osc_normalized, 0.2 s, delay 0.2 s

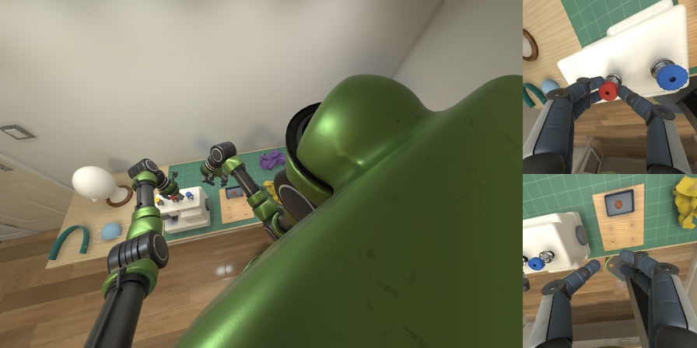R 496 -242 1092, 0 0 -100, -70 -72 0, 27, tips 0 -22 145, 12 22 147, -12 22 146. L 639 -65 1039, 23 10 -97, -89 -39 -25, 17, tips 0 18 144, 12 -16 146, -12 -16 146. Base. Camera 78 -57 1832, 33 -41 -85, -78 -62 0

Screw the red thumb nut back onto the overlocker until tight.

[0.000, 0.000, 0.000, 0.000, 0.000, 0.000, 0.57, 0.000, 0.000, 0.000, 0.000, 0.000, 0.000, 0.000, 0.000, 0.000, -0.001, 0.002, 0.001, 0.001, -0.006, -0.361, 0.97, 0.000, 0.000, 0.000, 0.000, 0.000, 0.000, 0.000, 0.000, 0.000, 0.000, 0.000, 0.000]
